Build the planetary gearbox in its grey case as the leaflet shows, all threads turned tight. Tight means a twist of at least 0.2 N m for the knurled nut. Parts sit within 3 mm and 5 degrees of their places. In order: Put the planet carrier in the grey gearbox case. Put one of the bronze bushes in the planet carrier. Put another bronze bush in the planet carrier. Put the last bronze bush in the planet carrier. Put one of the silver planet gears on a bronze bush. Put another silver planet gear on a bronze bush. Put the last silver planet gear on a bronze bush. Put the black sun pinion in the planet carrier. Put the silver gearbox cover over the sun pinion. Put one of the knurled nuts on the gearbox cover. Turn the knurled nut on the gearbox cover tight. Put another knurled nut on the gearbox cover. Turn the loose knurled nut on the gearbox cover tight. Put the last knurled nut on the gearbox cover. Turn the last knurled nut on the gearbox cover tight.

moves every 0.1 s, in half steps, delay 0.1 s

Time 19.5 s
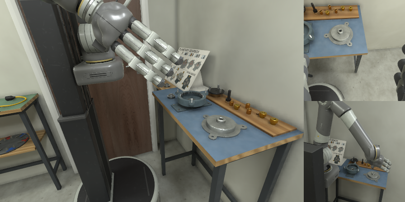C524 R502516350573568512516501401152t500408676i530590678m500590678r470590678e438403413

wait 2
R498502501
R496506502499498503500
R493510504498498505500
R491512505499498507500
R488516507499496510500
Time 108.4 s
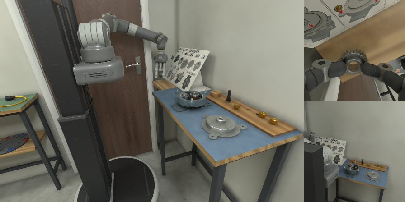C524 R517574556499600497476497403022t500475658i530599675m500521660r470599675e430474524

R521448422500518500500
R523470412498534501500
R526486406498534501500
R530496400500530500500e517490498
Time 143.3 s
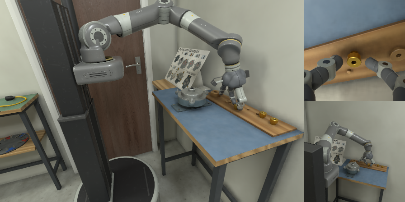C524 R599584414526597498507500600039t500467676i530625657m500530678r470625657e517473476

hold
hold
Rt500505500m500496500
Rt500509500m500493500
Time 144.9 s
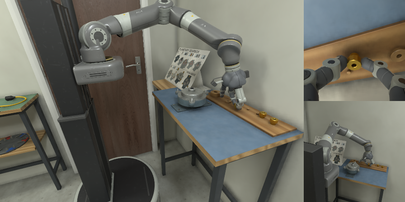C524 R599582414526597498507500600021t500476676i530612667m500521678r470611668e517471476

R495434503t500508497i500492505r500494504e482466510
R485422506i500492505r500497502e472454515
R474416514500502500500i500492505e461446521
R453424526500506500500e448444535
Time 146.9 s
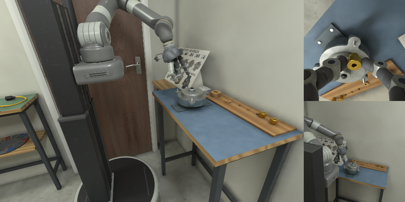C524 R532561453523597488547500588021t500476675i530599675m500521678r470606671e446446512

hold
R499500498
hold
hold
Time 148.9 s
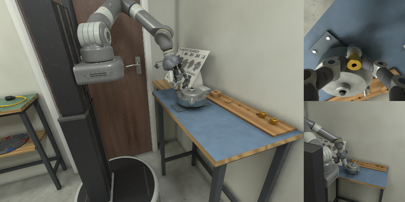C524 R532570452523597488551498586021t500477675i530599675m500521678r470606671e451450513

R500502500500534500500
R500502500500532500500
R500502500500518500500
hold
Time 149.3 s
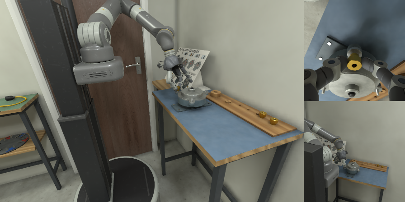C524 R532570453520597484568498573021t500477675i530599675m500521678r470606671e451451514

hold
R500502500500500500500t500505499m500490497r500499500
Rt500502499m500496499r500499500
Rt500499500m500501500r500501500
Rt500498500m500502500
Rt500497500m500502500
Rt500498500
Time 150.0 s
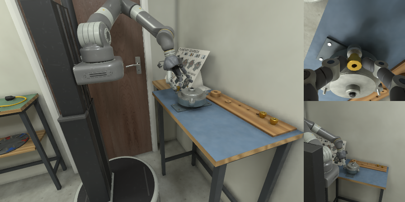C524 R532570453520597484568498573025t500475676i530599675m500523678r470607671e451451514

R496498502m500501500
R484496516498500501500i500506497m500501500r500504497
R469496526i500513492m500501500r500508494
R463498511498500501500t500499500i500513491r500510493
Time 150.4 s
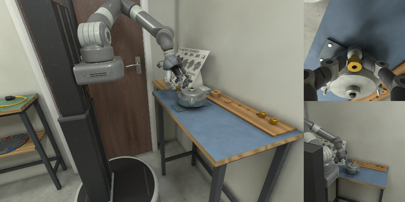C524 R529570455520597483568499573028t500473676i530602673m500525678r470608670e445451514

R471500489i500516489r500512491e482498501
R499500473i500513490r500509492e514504501
R525500470i500509492r500506494
R532500458i500505496r500505496
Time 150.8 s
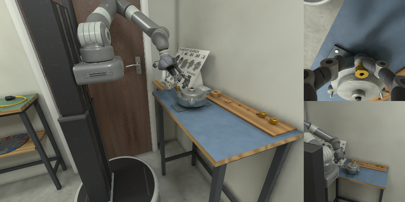C524 R526570453519597483568500573030t500473676i530619662m500526678r470620661e446451514

R536500444i500503497r500503497
R548502483m500489498r500503497
R553502539i500505496m500485497r500505496
R524500557i500503497m500494499r500503497e483518514
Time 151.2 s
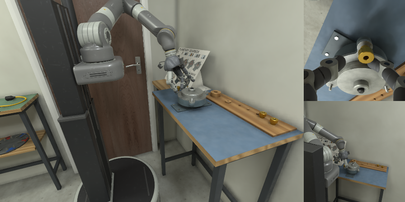C524 R536570448519597483568499573031t500473676i530618663m500527678r470618663e456452513

R485500543m500499500r500503497
R468500549i500505496m500502500r500505496
R466502559t500509498i500509492
R457502517t500512498i500508493
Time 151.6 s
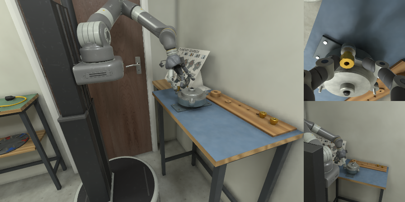C524 R532569458519597482568500573037t500464677i530619662m500525678r470620662e445453516

R447502454t500510498i500504496
R475500438t500502500r500503497e517490493
R515500457i500502498
R533500459t500498500i500503498
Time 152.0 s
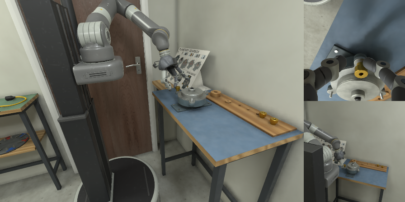C524 R526570452519597483568499574030t500474675i530622660m500527678r470622659e447450514

R537500446m500496500r500504497
R548502483t500499500m500489499
R553502539m500485498r500502498e512524509
R523500558m500494499
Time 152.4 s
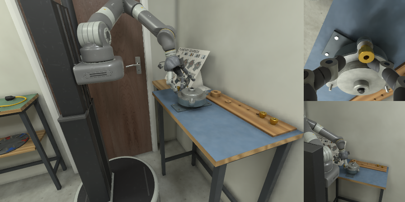C524 R536570448519597483568499573031t500473676i530624657m500527678r470625657e456453514

R483500544m500499500
R468500549m500502500
R466502559t500509498
R457502517t500512498
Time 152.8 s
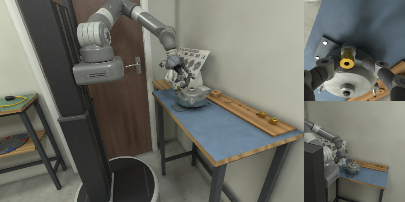C524 R532570458519597482568500573037t500464677i530624657m500524678r470625657e445453515

R448500455t500510498e483484493
R475498438t500502500
R514500458t500499500
R533502459
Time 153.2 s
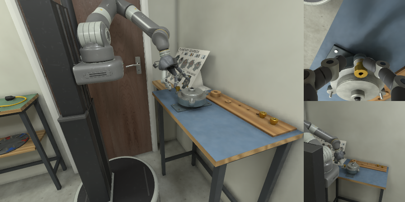C524 R526570452519597483568499574029t500474676i530625657m500527678r470625657e447450514

R537502446
R548502483m500489498
R553502539m500486497e512524509
R523500558m500494499e480518513
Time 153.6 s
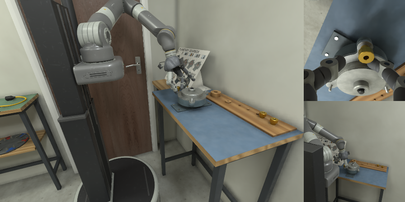C524 R536570448519597483568499573031t500473676i530625657m500527678r470625657e456453514

R485500543m500500501e460504510
R468500549m500502501e445494507
R466500559t500510498e439494506
R457502517t500513498e456488499
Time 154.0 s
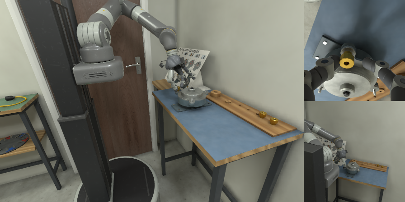C524 R532570458519597482568500573038t500464677i530625657m500525678r470625657e445453516

R447502454t500510498e484482491
R476500440t500502500
R514500458t500499500
R531500460
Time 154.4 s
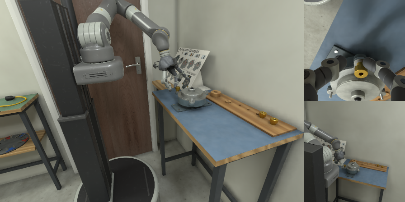C524 R526570452519597483568499574029t500474676i530625657m500527678r470625657e447450514

R537500446t500498500m500496499
R548502483m500489498
R553502539m500486497e515526510
R523500558m500494499
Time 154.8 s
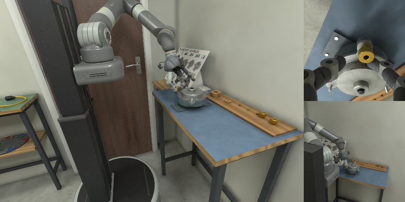C524 R536570448519597483568499573031t500472676i530625657m500527678r470625657e456453514

R485500543m500499500
R470500549t500505499m500502500
R466502559t500510498
R455502518t500513498
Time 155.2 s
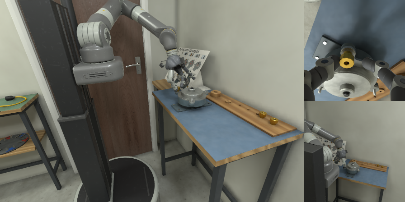C524 R533570458519597482568500573038t500463677i530625657m500525678r470625657e446453515

R447502456t500511498e483484493
R475500438t500502500
R515500457t500499500
R533502459t500498500
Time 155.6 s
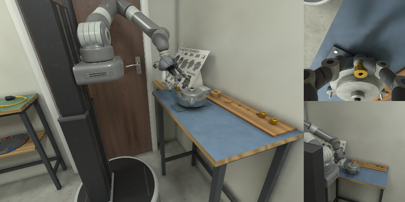C524 R526570452519597483568499574029t500474676i530625657m500527678r470625657e447450514

R535500447t500498500m500496500
R546500484m500489499
R553502539m500486498e512522509
R524500557m500494499e483520514
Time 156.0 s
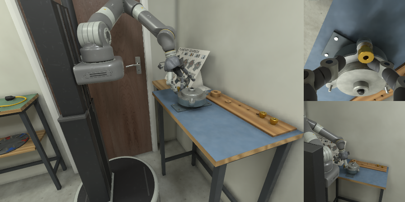C524 R535570448519597483568499573031t500472676i530625657m500527678r470625657e456453514

R485500543m500499500
R468500549t500505499m500502500
R469502560t500510498
R475502525t500513497
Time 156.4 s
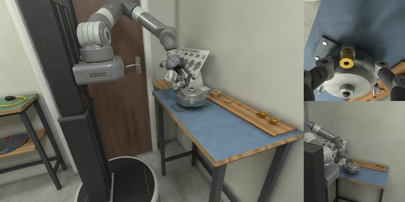C524 R533570458519597482568500573038t500463677i530625657m500525678r470625657e446453516

R478500469t500512497
R497498449t500503500
R518500463t500499501
R516502484t500497501
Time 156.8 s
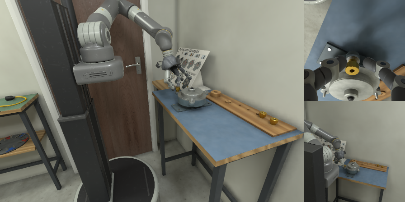C524 R531570454519597483568499573027t500475675i530625657m500526678r470625657e450451514

hold
R499498498
hold
hold
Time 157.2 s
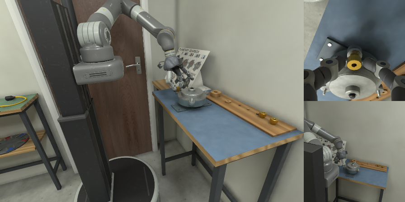C524 R532570453519597483568500573030t500473676i530625657m500526678r470625657e451451514

hold
R484498516e473504505
R469498526
R463498511
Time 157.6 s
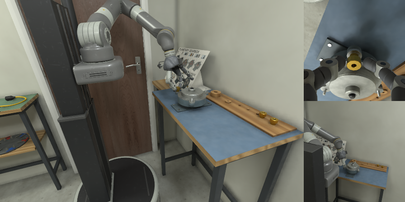C524 R530570455519597483568500573030t500472676i530625657m500526678r470625657e446452515

R470500487
R497502474
R523500471
R532500458
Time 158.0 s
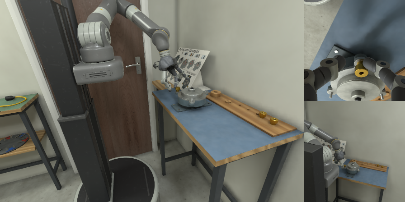C524 R526570453519597483568500573031t500472676i530625657m500527678r470625657e447450514

R534500445498502501500m500496500
R547502486m500489498e540520503
R553502542m500486498e511526512
R522500557m500495499e482514512
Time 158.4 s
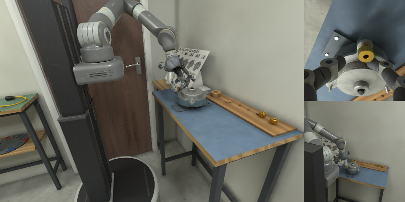C524 R536570449519597483568500573031t500472676i530625657m500527678r470625657e456453514

R484500541m500499500e461502508
R470500550t500505499m500502500e447496506
R469500560t500509498e442496507
R457502517t500513497e456488499
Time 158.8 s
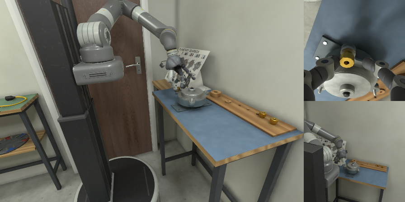C524 R533570458518597482568501573039t500462678i530625657m500525678r470625657e446453516

R447502456t500512497e482480492
R475500441t500503499e518486490
R515500457t500499500e543498495
R532502458t500498501e558504493
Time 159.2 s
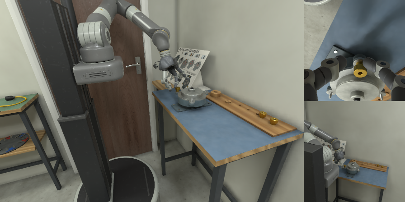C524 R526570453519597483568500573029t500474675i530625657m500527678r470625657e447451514

R537500446t500498501e562508493
R552500478m500491499e546516500
R556502536m500486498e515520508
R523500556m500494499e482514510
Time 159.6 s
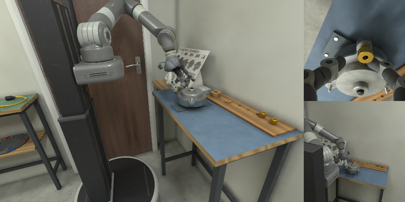C524 R536571448519597483568500573031t500472676i530625657m500527678r470625657e457453514

R483498544m500499500e459502509
R466500550t500504499m500501500e443494508
R464500563t500509498e438494507
R452500521t500514497m500501500e452488499
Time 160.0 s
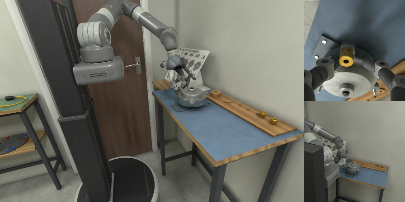C524 R533571458519597482568501573039t500462678i530625657m500524678r470625657e446453516

R446500459t500513497e480480493
R475500438t500503499e518486490
R515500456t500499500e545498494
R533502459e558504493
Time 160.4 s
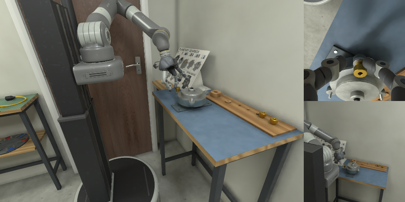C524 R526571452519597483568500573028t500475675i530625657m500526678r470625657e447450514

R537500443e562508493
R537500468m500492499e540512499
R528500519500500500500m500486498e506512506
R505500543499486498500m500493499e480502504
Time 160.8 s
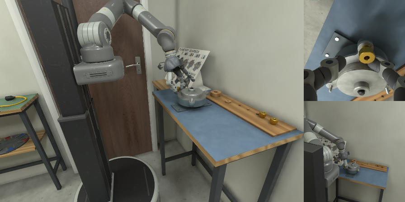C524 R534571447519597483568500573031t500473675i530625657m500528678r470625657e455452513

R485502531497474499500m500499500
R487502509500468500500
R496500502502466499500
R500500500500468500500m500501500
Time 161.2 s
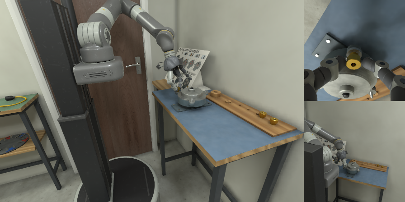C524 R532571453522597486552500586028t500473675i530625657m500525678r470625657e452450513

R499500498500468500500e507496496
R499500498500466500500t500499501
R499500498500466500500
R499500498500468500500
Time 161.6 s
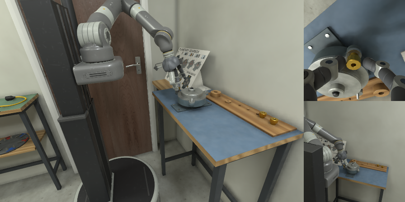C524 R532571453525597492528500596030t500472676i530625657m500525678r470625657e454449512

R499500498500470500500
R501500497500482500500t500501500
hold
hold
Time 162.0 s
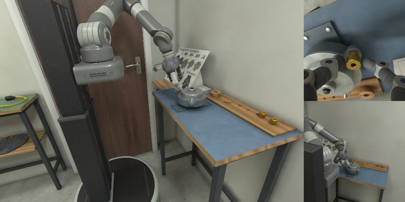C524 R532571452526596497511500599030t500472676i530625657m500525678r470625657e456448511

hold
Rt500506500m500495500
hold
Rt500506500m500495500
Rt500500499m500499500
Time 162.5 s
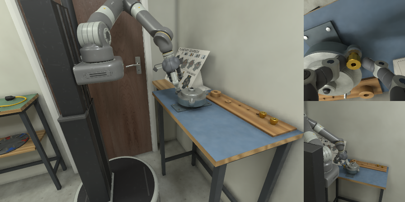C524 R532571452526596497511500599023t500475677i530625657m500522678r470625657e456448511

Rt500512495i500497503m500483493r500497503
Rt500523490i500493506m500468484r500493506
Rt500532485i500493506m500457476r500493506
Ri500492506m500459477r500492506
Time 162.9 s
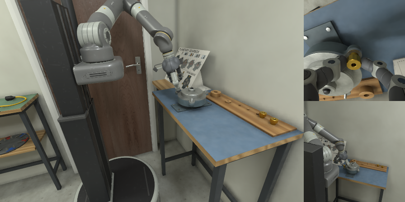C524 R532571452526596497511500599019t500477676i530619662m500519677r470619662e456448511

R499498503501512502500t500530486i500492506r500492506e495502503
R497498504501532502500i500492506r500492506
R498498505500548500500i500492505r500492505
R498498505500554500500i500492505r500492505e481504506
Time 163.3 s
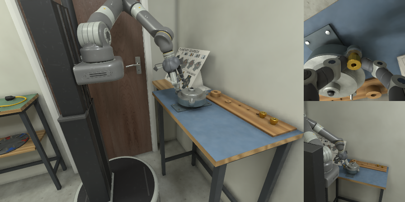C524 R532571452524597492532500595019t500477676i530610669m500519677r470610669e454448511

R498498505500556500500i500492505r500492505
R500498504500556500500i500492505r500492504
R500498504500556500500
R500498504500556500500e494522515
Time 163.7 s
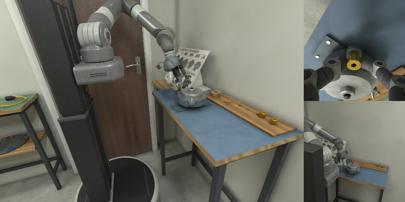C524 R532571453519597483567500574019t500477676i530600674m500520677r470600674e452451513

R502498504500546500500r500495502
R504498498499524498500
hold
hold
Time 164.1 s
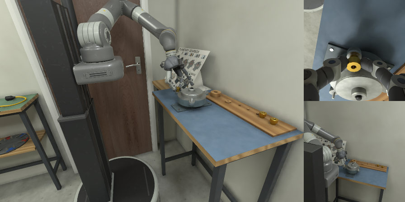C524 R532571453515597479580500560018t500477676i530599675m500519677r470595676e451453515

R500500500500500500500
hold
hold
hold
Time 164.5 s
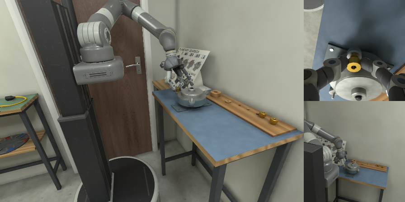C524 R532571454515597480580500560018t500478676i530599675m500519677r470595676e451453515

R500500500500500500500
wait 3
Rt500528487m500461479
Rt500514495m500480492
Rt500499500m500499500
Rt500498500m500501500
Rt500498500m500502500
Rt500497500m500503500
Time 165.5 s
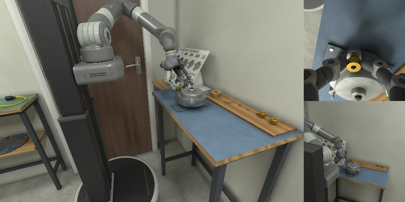C524 R532571454515597480580500560025t500474676i530599675m500522677r470595676e451453515

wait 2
Ri500511493m500502500r500513493
R501498497500486500500t500499500i500518488m500502500r500517491
R503498494500462500500i500519487r500517490
R502498492502446499500i500514489r500515490e505488493
